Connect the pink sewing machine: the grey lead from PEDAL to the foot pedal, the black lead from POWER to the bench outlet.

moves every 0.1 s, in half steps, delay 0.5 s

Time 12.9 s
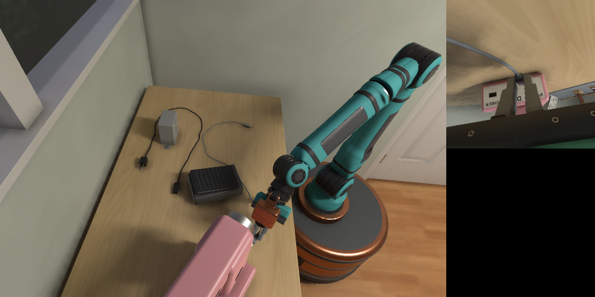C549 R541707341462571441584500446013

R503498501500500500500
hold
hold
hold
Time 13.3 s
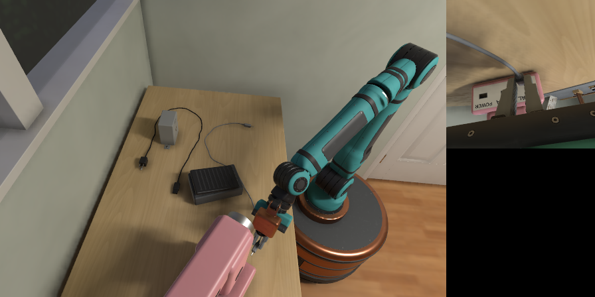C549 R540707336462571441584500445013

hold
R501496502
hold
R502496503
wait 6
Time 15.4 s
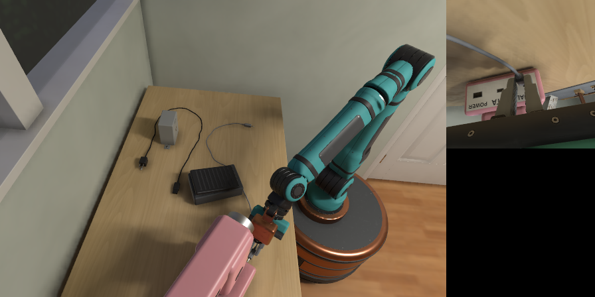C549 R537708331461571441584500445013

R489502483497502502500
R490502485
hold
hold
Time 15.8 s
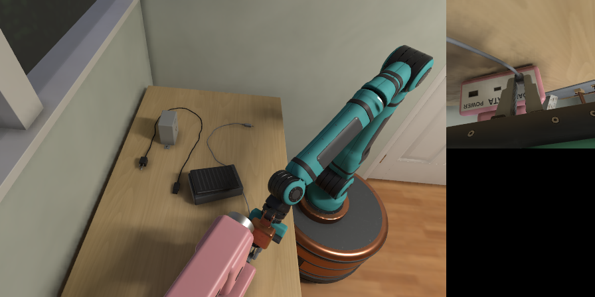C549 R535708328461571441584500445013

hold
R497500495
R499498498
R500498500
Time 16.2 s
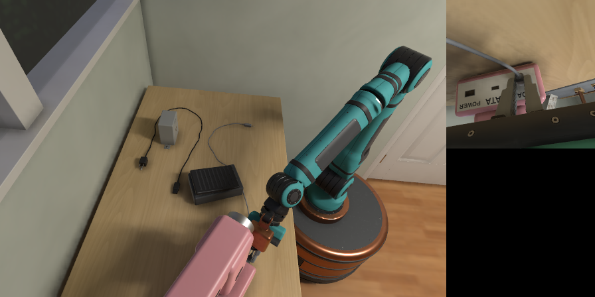C549 R534708326461570440584500445013

R502498503
hold
hold
hold
R501496502500500500523
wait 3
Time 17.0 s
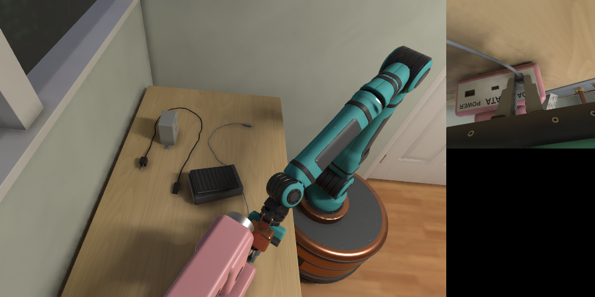C549 R534708326461570440584500445013

R504492507
R510484515
R519470528
R529454543
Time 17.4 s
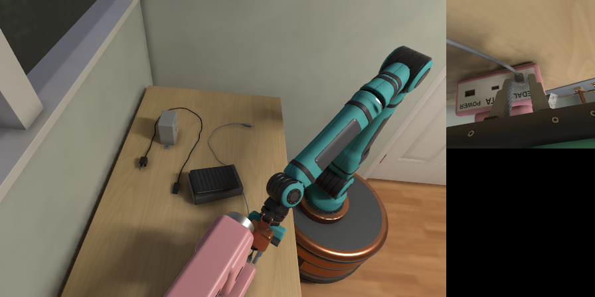C549 R534708326461570440584500445036

R535444568503494498500
R536440598511484495500
R530444628520472490500
R521454649529462487500
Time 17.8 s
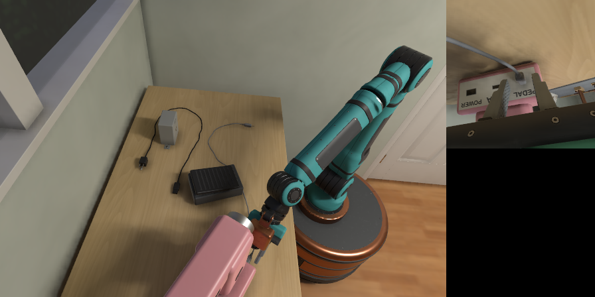C549 R534707327461570440584500445036

R513466661533454486500
R505476667534450488500
R502480669532448489500
R501484671529446492500
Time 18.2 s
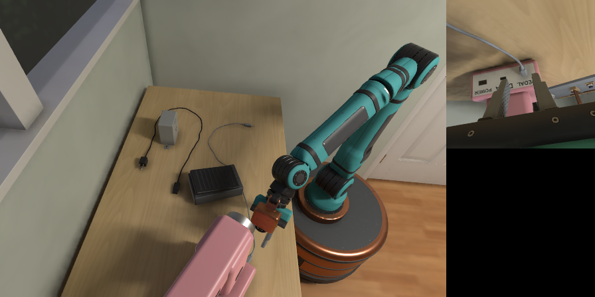C549 R539699338464572440586500449036

R500486672524446496500
R498488671520444496500
R497490671518444498500
R496490670516444499500
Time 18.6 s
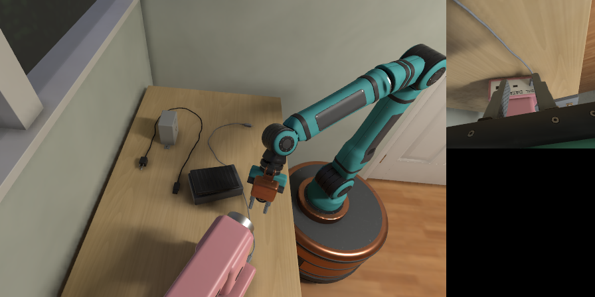C549 R541694363483583447596501471036

R497492670514444501500
R496492671512444501500
R496492670510444502500
R497494671508444500500
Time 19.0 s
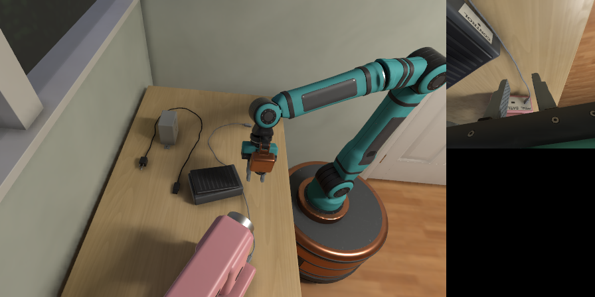C549 R541691389499589455600501500036

R496494673506444500500
R496496673506444501500
R494496672506444501500
R494496669506444502500
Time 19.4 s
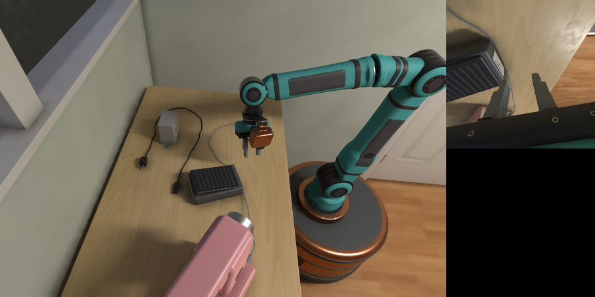C549 R540690416511592462595501530036

R494502662504446501500
R495508649503452500500
R498522623501462496500
R499536591499474493500
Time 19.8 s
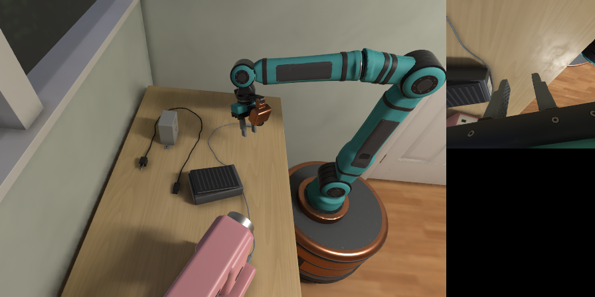C549 R539689442520593469582501557036

R501544560498484491500
R502542536497492492500
R503530518
R503516508
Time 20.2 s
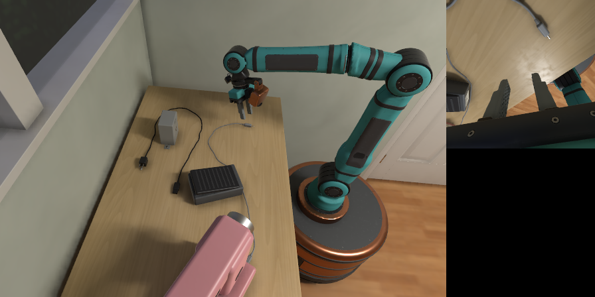C549 R538690467527594477563501577036

hold
hold
hold
hold
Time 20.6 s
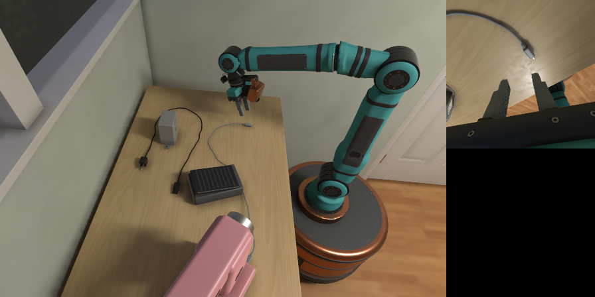C549 R538696477532592478556500583036

hold
hold
R501498497
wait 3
R509508499500500500512
R518522502
R531542506498502497500
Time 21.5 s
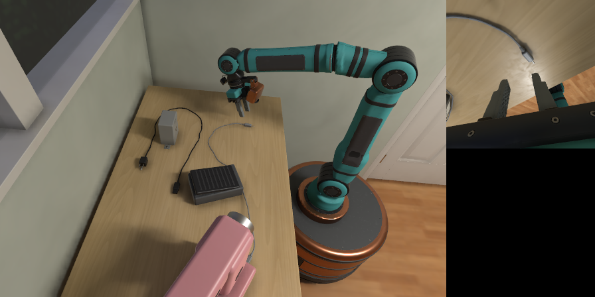C549 R538698477533592478556500583036

R536558507496502493500
R532568507494502492500
R522570504494500492500
R513562501495500493500
R509550499497500495500
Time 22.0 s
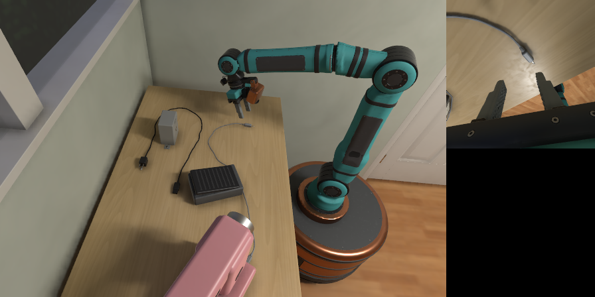C549 R539699477533592478556500583048

R503534498498500497500
R503524498
R502514499499500498500
hold
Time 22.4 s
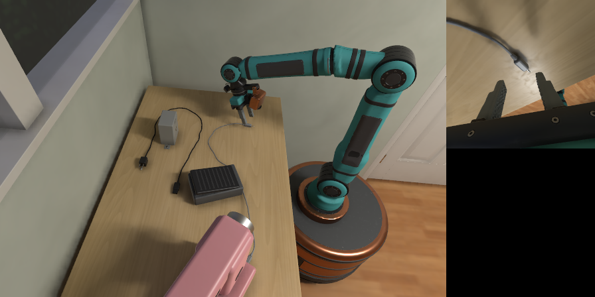C549 R543709478536590475557500582048

hold
hold
hold
R502496499500500500460
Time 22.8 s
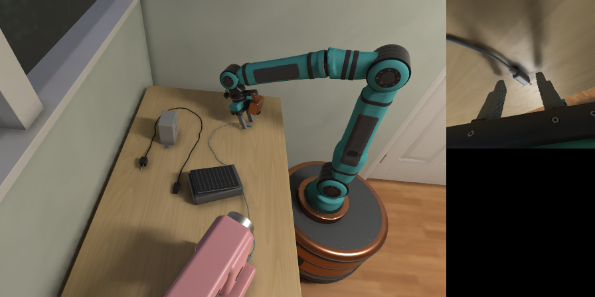C549 R544716478538588473557500582048

R502496499500500500460
R502498499500500500460
R502498499500500500479
hold
hold
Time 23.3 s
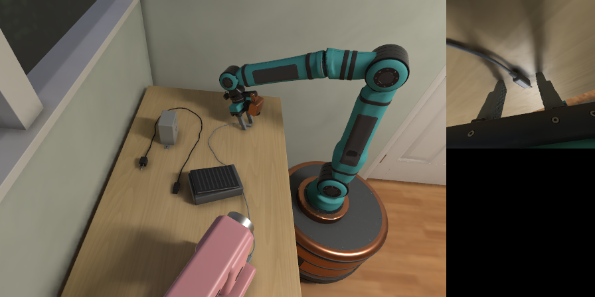C549 R544717478539588473557500582048

R502490499501500502500
R502478499502500503500
R501458494505502507500
R500436490508508512500
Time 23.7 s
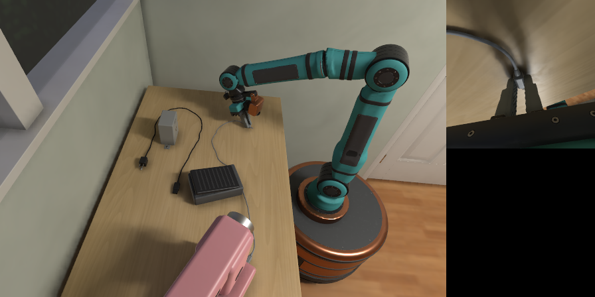C549 R544717478539588473557500582013

R502428472511524512500
R506436447510546510500
R511454424508564507500
R512470410504576505500
R516482404501582504500
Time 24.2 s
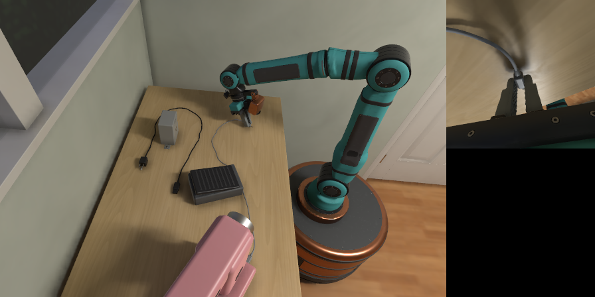C549 R544715478538589474557500582013

R514488401500584503500
R514490401501584503500
R515490403499584502500
R514492403499584502500
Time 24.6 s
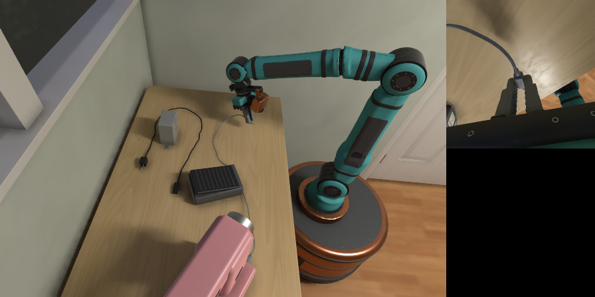C549 R544705472528592473572499570013

R514492405498584502500
R513494407498584502500
R515494408498584502500
R515494409498584502500
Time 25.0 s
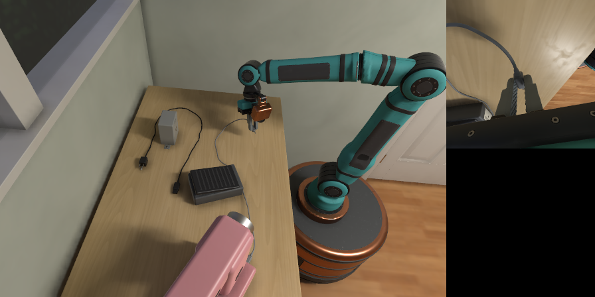C549 R546703457512593466595499532013

R515494410499584502500
R516494411497584503500
R515496411496584505500
R516496415496584505500
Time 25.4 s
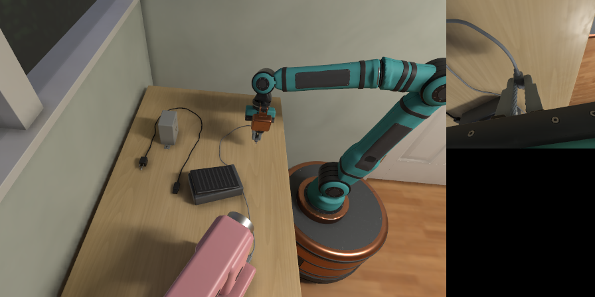C549 R548702442496593464599499487013

R514498420495582507500
R509502423496576507500
R500510427494570508500
R488520437494556510500
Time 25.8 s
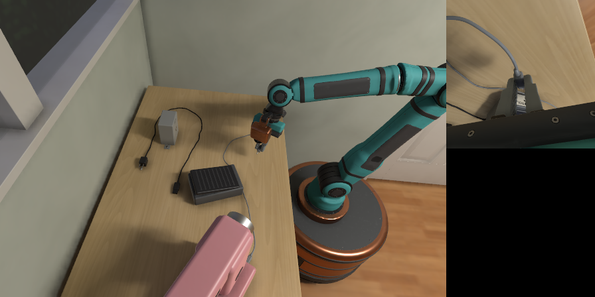C549 R550701428480593470583500445013

R474530452495538511500
R467534468496520509500
R468532481498510508500
R476524489
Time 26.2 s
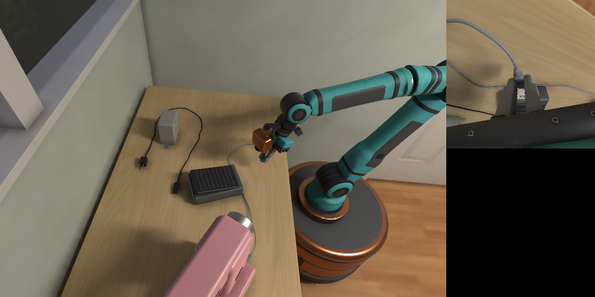C549 R552701415467592481551501414013

hold
hold
hold
hold
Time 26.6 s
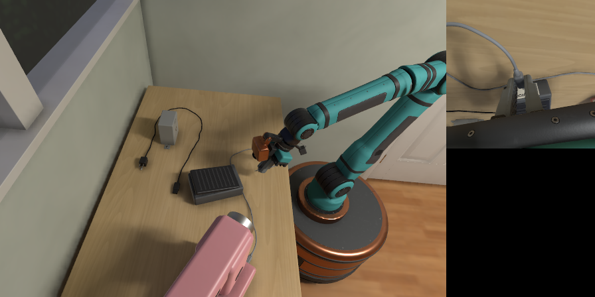C549 R549705407458590488528500404013

hold
hold
hold
hold
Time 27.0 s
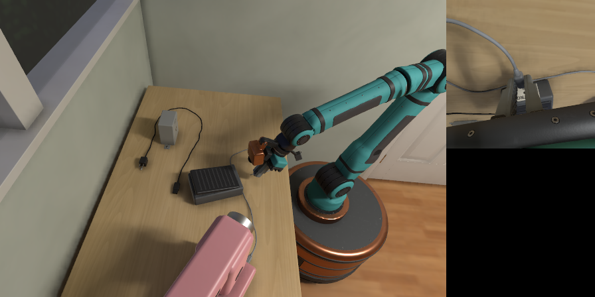C549 R546708405456589488526500403013

R490506499499498502500
R480512499497496503500
R468520497496496505500
R461520497496496505500
R462514495498498506500
R465508492
R471502491
R477498493
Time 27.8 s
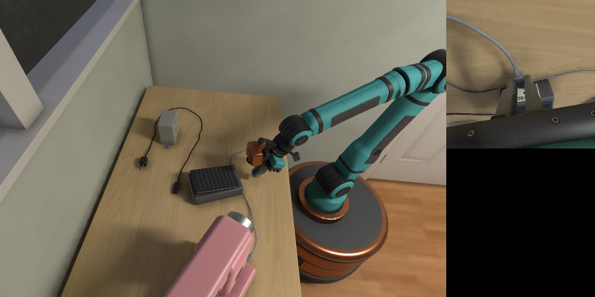C549 R544710405455589487527500404013

R479498494
R481498494
R481500494
R481500494499500502500
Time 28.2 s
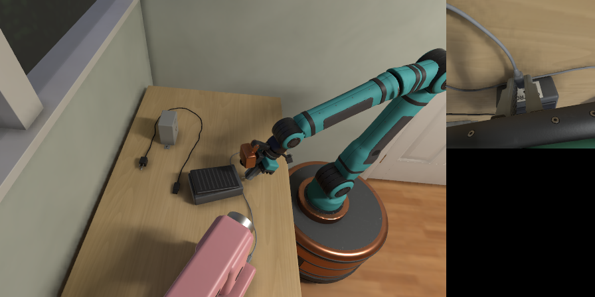C549 R538712404453587486529500404013

R481500494
R483500495499500504500
R483500495
hold
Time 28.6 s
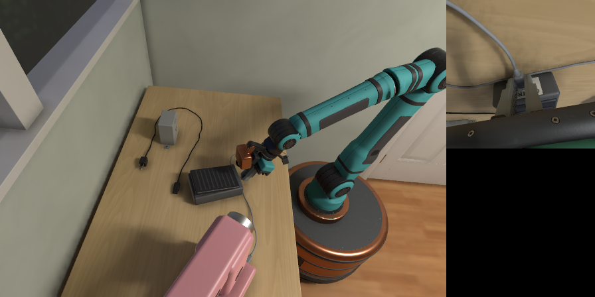C549 R534712403454587486529500404013

hold
R494500498
R496498499498500506500
hold
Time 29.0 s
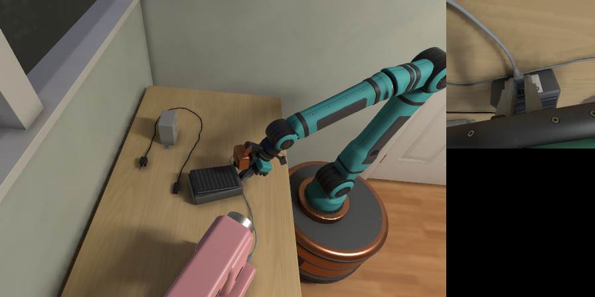C549 R532712403453587486529500404013

R492498498499500504500
R492496498501500498500
R492496498502500494500
R492498498501500498500
R490500497499500504500
R487500496498500508500
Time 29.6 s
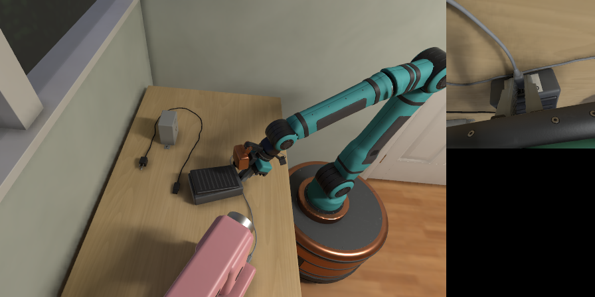C549 R532712403453587485529499404013

R483502495
hold
hold
hold
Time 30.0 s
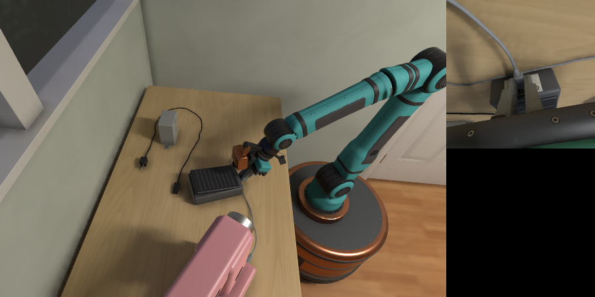C549 R532712403456588486529499404013

hold
R490500497
R496500499
R500498500
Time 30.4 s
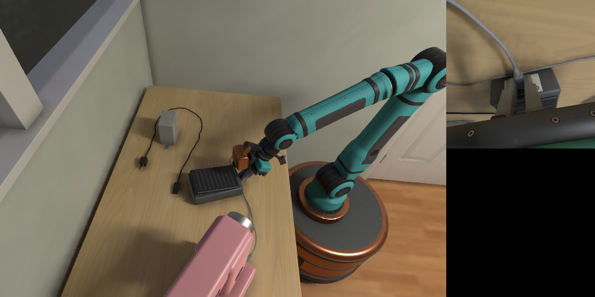C549 R532712403455588486529499404013

R504498501
hold
R504496501
hold
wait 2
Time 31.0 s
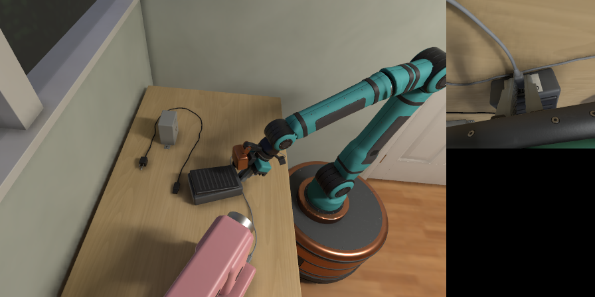C549 R532712403454588485529499404013

R504496501501500502519
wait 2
R502498501500500500500
R502498501
R508488502
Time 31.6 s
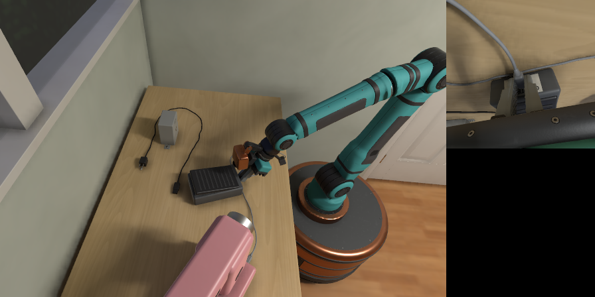C549 R532712403453587485529499404013

R515474505
R529454509
R532436512501496498500
R508422509502480494500
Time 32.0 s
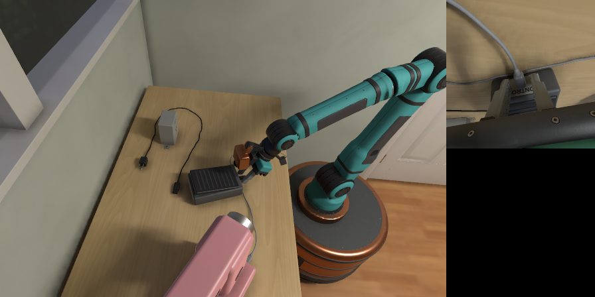C549 R532712403452587486529500404032

R470418503505462489500
R420430493506442487500
R384448485507430488500
R360462481503424493500
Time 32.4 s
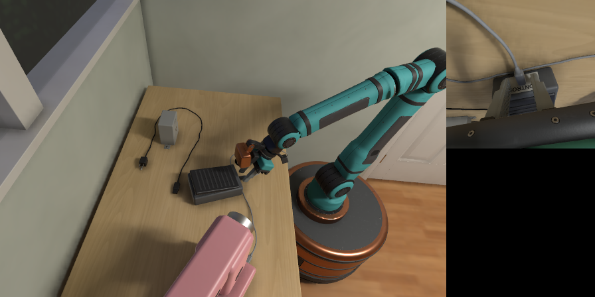C549 R534709403452587486529500404032

R350472481501420498500
R346480480495418504500
R347486481490418507500
R348492481482420510500
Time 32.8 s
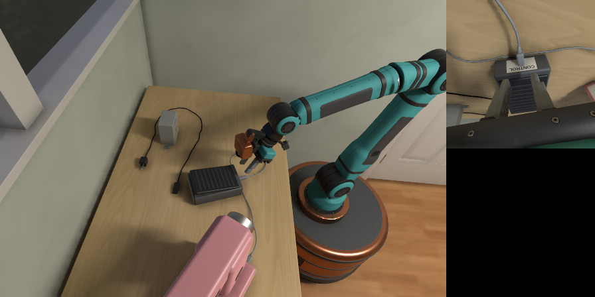C549 R532698404459589481544500410032

R355500480474424512500
R369510481468432512500
R388520483466444511500
R415534486469460509500
